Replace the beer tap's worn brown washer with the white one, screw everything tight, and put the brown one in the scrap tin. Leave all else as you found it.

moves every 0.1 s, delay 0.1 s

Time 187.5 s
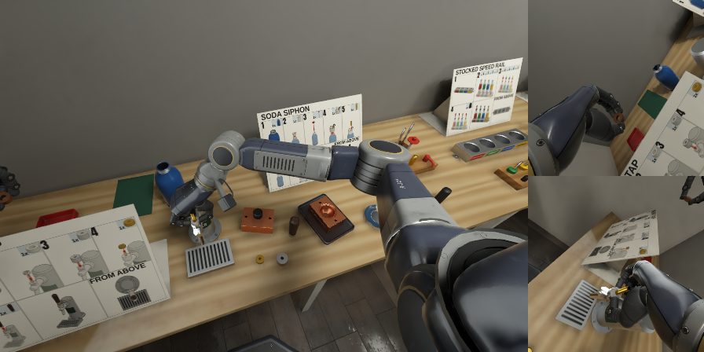C549 R455634326500600500405500470009t517530606i518562608m506545564r490542558l478541552e556584329 L379588313479594527489525404014t515469624i524439625m506440625r490457556l478458551e387607228 E483549

R501500499500501500500t500495501i500504500
R501498499t499493500i499508500m500500502r500499502l500499501
R501490499t499495500i499507500m500499505r500498503l500500503
R501481500m500500505r500498504l500499504
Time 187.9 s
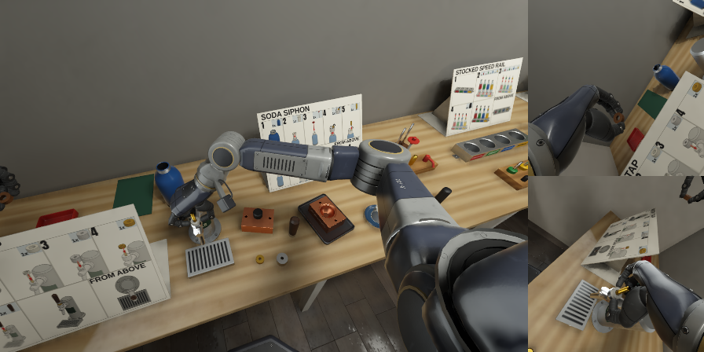C549 R455634326500600500404500470017t517524607i518567608m506545564r490542558l478541552e556584328 L379588313479594527489525404014t515469624i524439625m506440625r490457556l478458551e387607228 E483549

R501472499m500500507r500498504l500499502
R501468499m500500506l500500502e498482505
R501472499r500500502l501498503
R501480499r500500502
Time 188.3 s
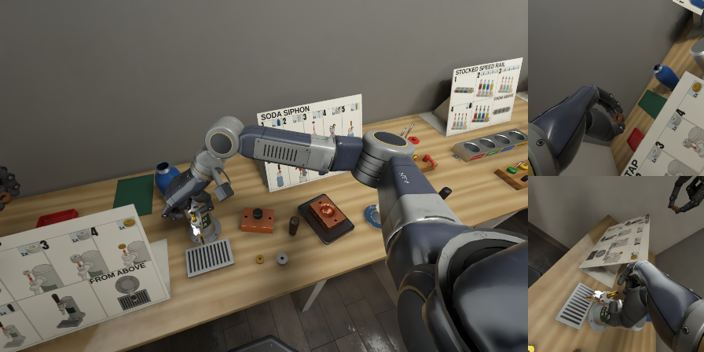C549 R455621327500600500404500470022t516521607i517572608m506544574r490539563l478540556e556577330 L379588313479594527489525404014t515469624i524439625m506440625r490457556l478458551e387607228 E483549

R501489499l501499503
Rr500500502
Rr500501501
Rr500501501
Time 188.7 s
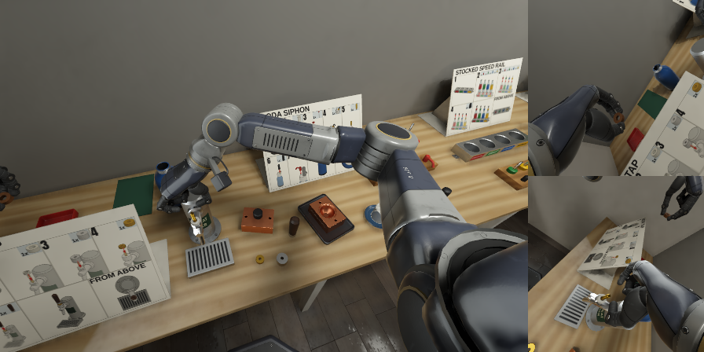C549 R455617326500600500404500470022t516521607i517572608m506544574r490540566l479539560e556576331 L379588313479594527489525404014t515469624i524439625m506440625r490457556l478458551e387607228 E483549

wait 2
Rt501500501i500501502
Rt501495508i500508510m499500511
Rt503483516i501521517m498513535
Rt499473515i504528513m499544547
Rt500474508i507523505m501558536
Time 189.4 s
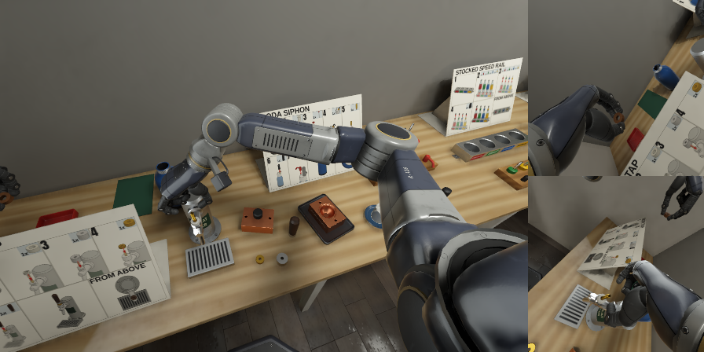C549 R455618326500600500404500470044t518510620i517589623m505549600r490540566l479539560e556576331 L379588313479594527489525404014t515469624i524439625m506440625r490457556l478458551e387607228 E483549

Rt498483501i506511500m502541515
Rt498492498i503503499m501524501
Rt498497499
Rt499499500
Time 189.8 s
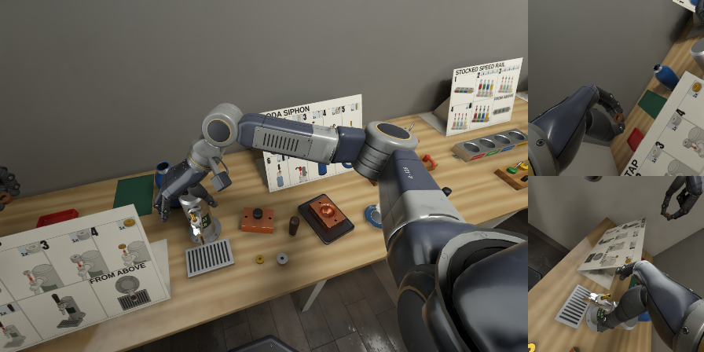C549 R455618326500600500404500470096t516488623i523604625m506603626r490540566l479539560e556576331 L379588313479594527489525404014t515469624i524439625m506440625r490457556l478458551e387607228 E483549

Rm500502500
hold
R507499499502498501500t500508502i501495500m500491501
R518497497504495503500t500514501i501491499m500488500 Lt500489497i499507498
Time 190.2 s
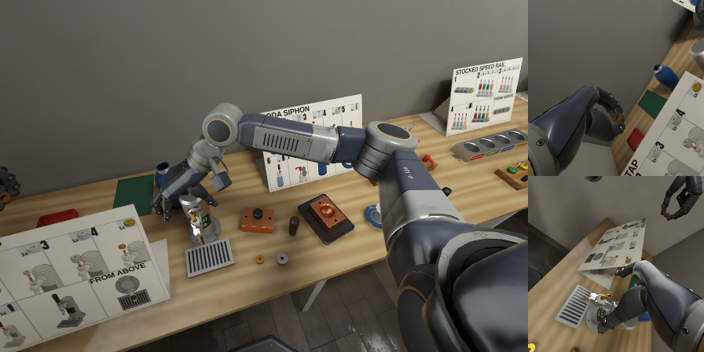C549 R455618326500600500404500470096t515487623i523601626m506607625r490540566l479539560e556576331 L379588313479594527489525404014t515469624i524439625m506440625r490457556l478458551e387607228 E483549

R529495495506492504500t500514501i500493499m500488500
R537495494509489506500i500496498m500489500e537506489
R539498494510488507500i500492499m500488500e541508485
R539501494510487507500t500503498i500489500m500488500e540512481
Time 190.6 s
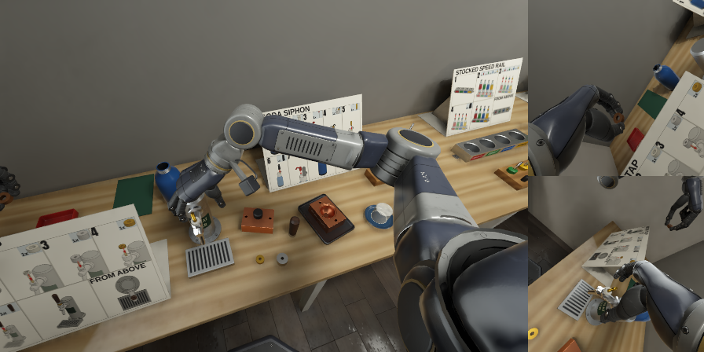C549 R468616325491599511410497457072t515504625i524591625m506590626r490540566l479539560e572579326 L379589313479594527489525404014t514469624i524440625m506440625r490457556l478458551e387607228 E483549

R537504495508487505500t500509500i500490500m500495500
R536507495506489503500t500510500m500496500
R537512495504490500500t500503500m500497499r500500499
R541519495501490496500t500501500m500498500r499500500e525508479
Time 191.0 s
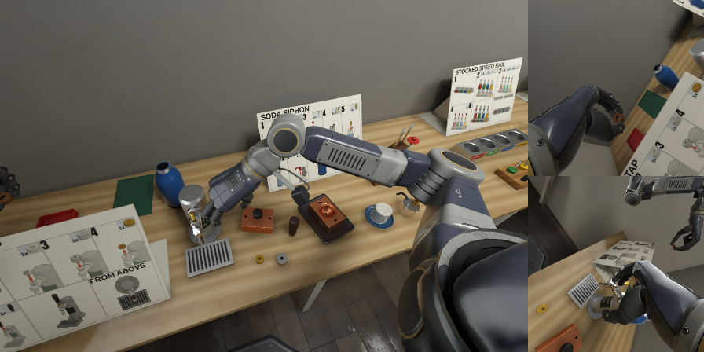C549 R481618324482596520418496443055t515511625i524580625m506582626r490540566l479539560e584584318 L379588313479594527489525404014t514469624i524440625m506440625r490457556l478458551e387607228 E483549

R541527496499490494500t500501500i500499500e521506481
R538533496498490494500t500506500i500496500m500498500r500500499l500500498e516507483
R534537496498490494500t500501500i500499500m500499500r501500500l500501500 Lt502489497
R532539497499491493500t500501500i500501500l500500501
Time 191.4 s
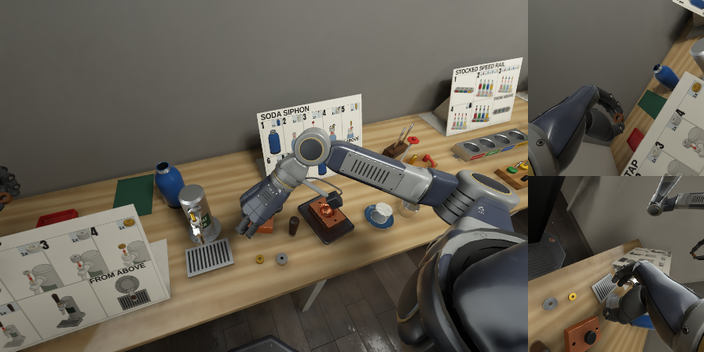C549 R498629322485597517427501431051t515513625i524578625m506579625r490540566l479539559e594588309 L379588313479594527489525404014t514469624i524440625m506440625r490457556l478458551e386607228 E483549

R528541497499491494500r500500501l500500501
R522542497499492495500e502508492
R516542497500495496500m500501500e500508494
R511541498500498498500e498512493
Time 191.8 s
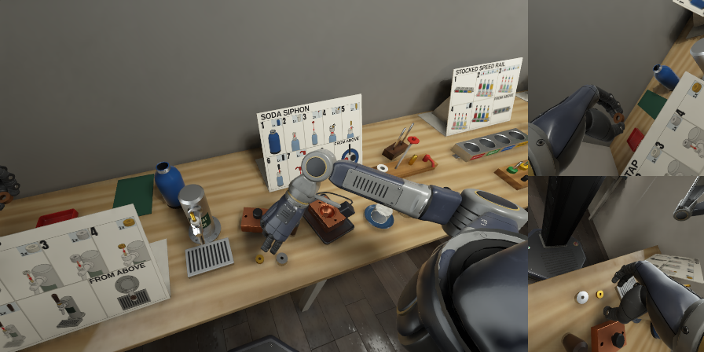C549 R511650321492599514438506422050t515514625i524579625m506579625r490540566l479539560e597594303 L379588313479594527489525404014t514469624i524440625m506440625r490457556l478458551e386607228 E483549

R506535499
R503527499
R501517499
R501507499
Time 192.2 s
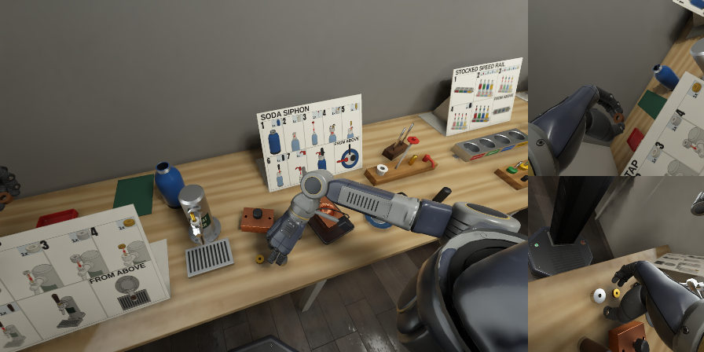C549 R514664321493599514439507421050t515514625i524579625m506579625r490540566l479539560e596599300 L379588313479594527489525404014t514469624i524440625m506440625r490457556l478458551e386607228 E483549

hold
hold
hold
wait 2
R499500500
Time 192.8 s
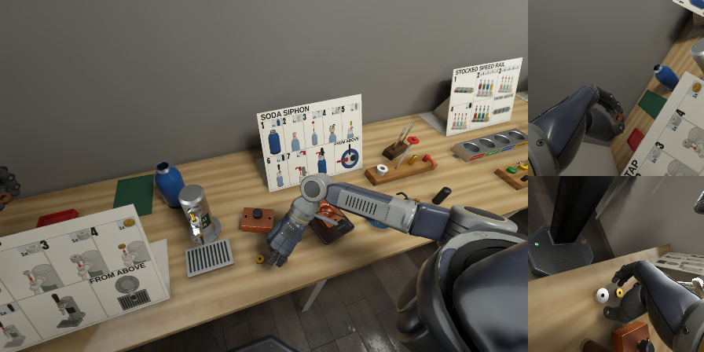C549 R514665321493599514439507421050t515514625i524579625m506579625r490540566l479539560e596599300 L379588313479594527489525404014t514469624i524440625m506440625r490457556l478458551e387607228 E483549

hold
hold
hold
R500508500495500497500
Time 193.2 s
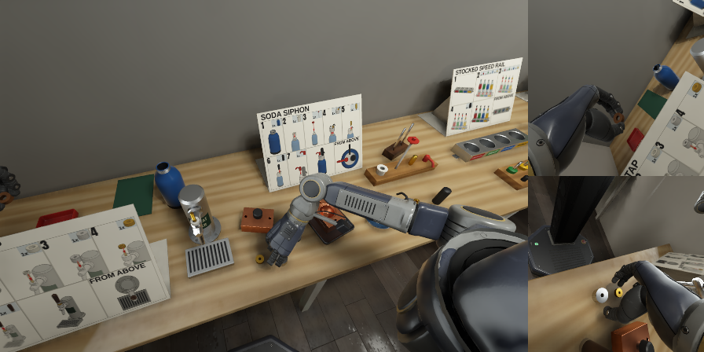C549 R513665321493599514439507421050t515514625i524579625m506579625r490540566l479539560e595599300 L379588313479594527489525404014t514469624i524440625m506440625r490457556l478458551e387607228 E483549

R500517501490500495500
R499520501490500495500
R500520500493500497500
R501519499497500498500e490505504
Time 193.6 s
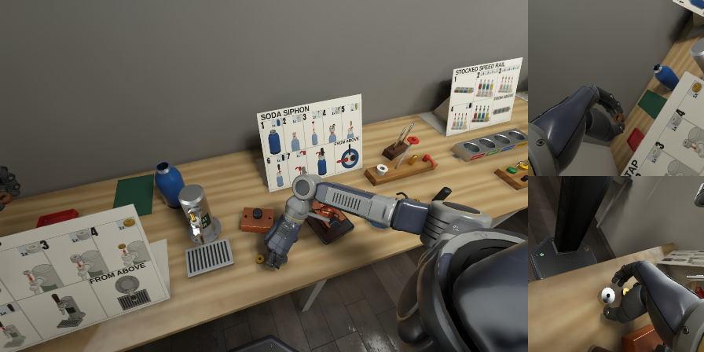C549 R513673321499600501439500421050t515514625i524579625m506580625r490540566l479539560e589602304 L379588313479594527489525404014t514469624i524440625m506440625r490457556l478458551e387607228 E483549

R501516499t500504500i500496500m500496500e494504502
R500509499t500512500i500488500m500488500e496503501
Rt500512500i500488500m500488500e498501501
Rt500504500i500496500m501496500
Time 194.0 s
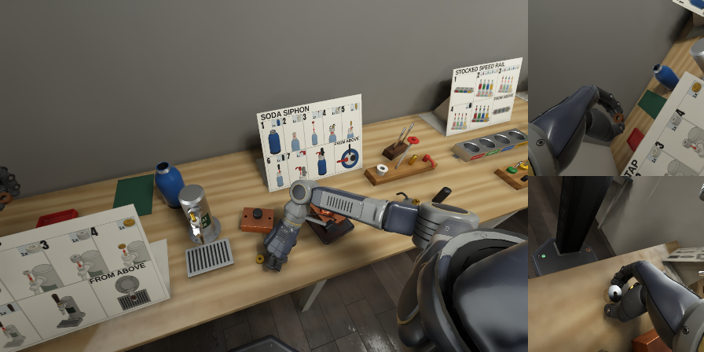C549 R513678321500600500439500421031t515523625i524569626m506570625r490540566l479539560e587603305 L379588313479594527489525404014t514469624i524440625m506440625r490457556l478458551e387607228 E483549

R501500499500499500500t500504499i500498499m500499499r500500499l500500499
Rt500510497i499495498m500496498r500500497l500500497
Rt501515496i499492498m500493498l501500497 Lt503489497
Rr500500497
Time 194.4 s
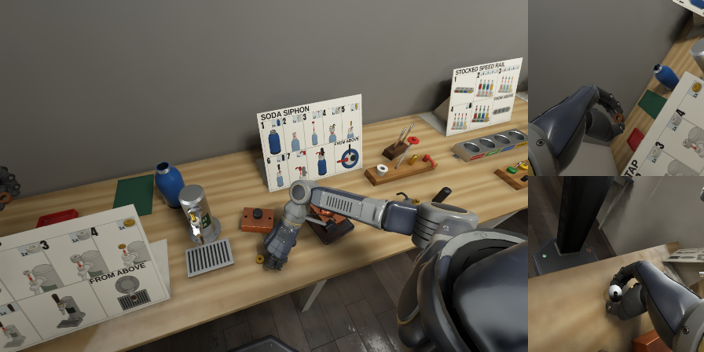C549 R513678321500600500440500420029t515525624i524569625m506569625r490540564l478539558e587603305 L379588313479594527489525404014t515469624i524440625m506440625r490457556l478458551e387607228 E483549

Ri499492499m500493498r500500497l501501498
R500497500t501513497r500500497l501500498 Lt501489497m500504499
R501488500i499492498r500500497l500500498
R500477499r500500497l500500498
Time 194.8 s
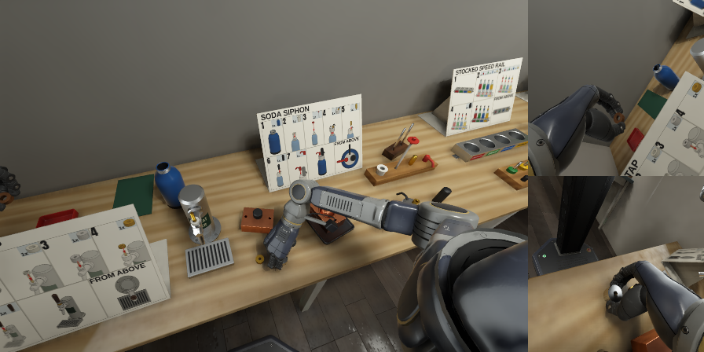C549 R513676321500600500440500420028t515526624i524568625m506568625r490540560l479539555e587602305 L379588313479594527489525404014t516469624i524440625m506440625r490457556l478458551e387607228 E483549

R498467499
R494461499501499501500r500501498l500501498e505484509
R488458500503497502500e501482512
R481457500505494504500e496484514
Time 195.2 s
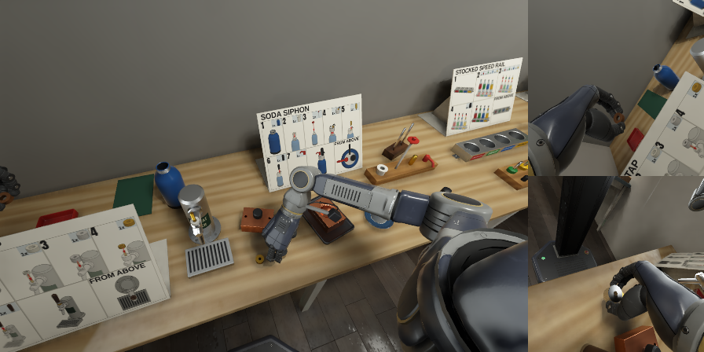C549 R510660321499600502441501419028t515526624i524568625m506568625r491540558l479540552e589596308 L379588313479594527489525404014t515469624i524440625m506440625r490457556l478458551e386607228 E483549

R476457501506492505500r499501499l500501499e491485517
R473458501507492505500e487484519
R472458501507492505500e484483520
R472459501507492505500r500501499l500501499e481483520
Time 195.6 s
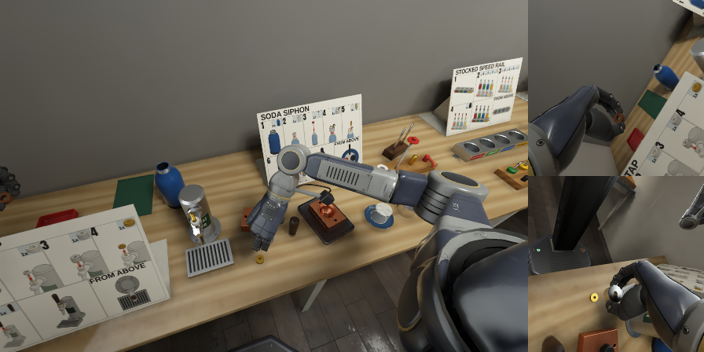C549 R500643322492599511450505413028t515526624i524568625m506568625r490541557l478541552e586591314 L379588313479594527489525404014t515469624i524440625m506440625r490457556l478458551e387607228 E483549

R470460501507491505500e479483520
R468461501507491505500e475483520
R466464502504490502500e464479523
R463466504499490497500e453477524
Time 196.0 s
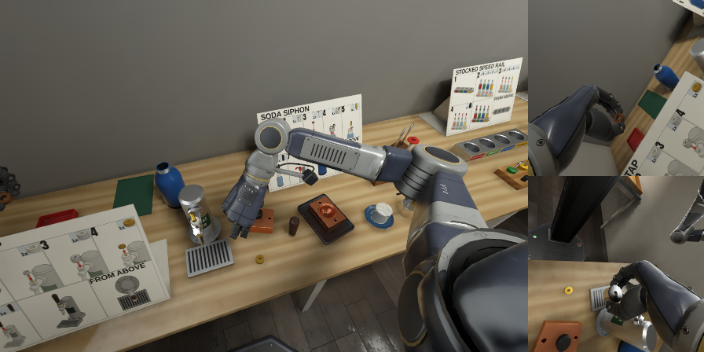C549 R486626323483597519462511408028t515526624i524568625m506568625r490542556l478542551e577583323 L379588313479594527489525404014t515469624i524440625m506440625r490457556l478458551e387607228 E483549

R459470505495489494500e439475522
R457473505493488492500e431476516
R457477504493489491500e428477508
R460482503493490491500e431482499
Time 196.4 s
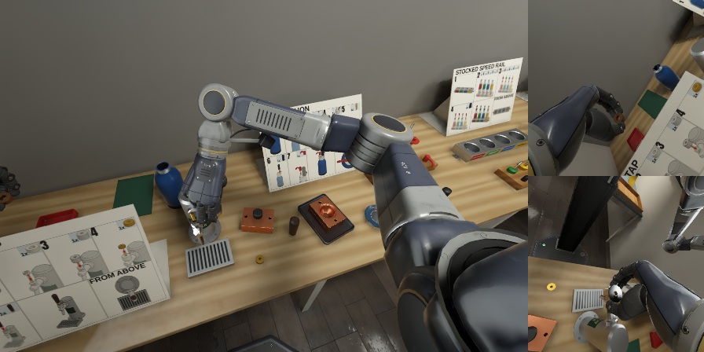C549 R466612325493600507481505402028t515526624i524568625m506568625r490542556l478542551e544570332 L379588313479594527489525404014t515469624i524440625m506440625r490457556l478458551e387607228 E483549

R469492502495491493500e442487494
R480503501496494495500
R491511501
R498514500500499500500 Lt500489497
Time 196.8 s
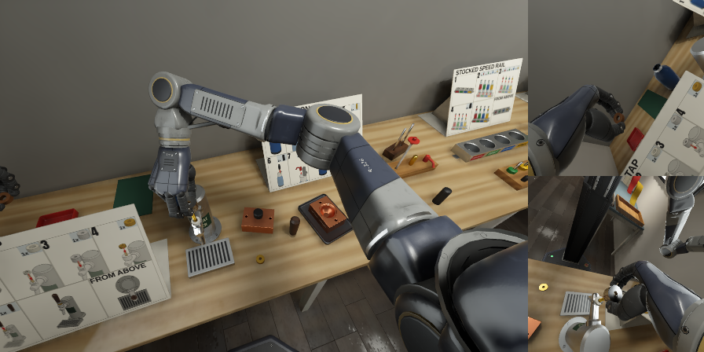C549 R456612326501600499491500400028t515526624i524568625m506568625r490542556l478542551e526567330 L379588313479594527489525404014t515469624i524440625m506440625r490457556l478458551e387607228 E483549

R501509500
hold
hold
hold
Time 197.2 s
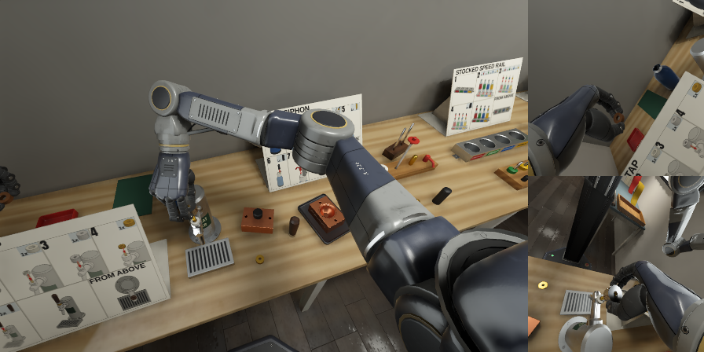C549 R455615326500600500491500400028t515526624i524568625m506568625r490542556l478542551e525568329 L379588313479594527489525404014t514469624i524440625m506440626r490457556l478458551e387607228 E483549

hold
hold
R503499499
hold
hold
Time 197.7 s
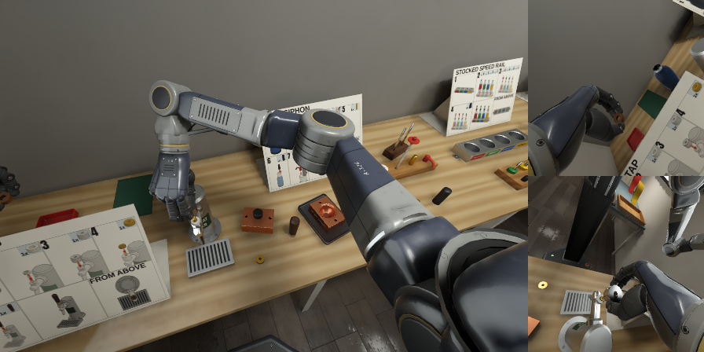C549 R456615326500600500491500400028t515526624i524568625m506568625r490542556l478542551e526568329 L379588313479594527489525404014t514469624i524440625m506440626r490457556l478458551e387607228 E483549

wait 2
R502500500
R502501500
R502503500
R502504499
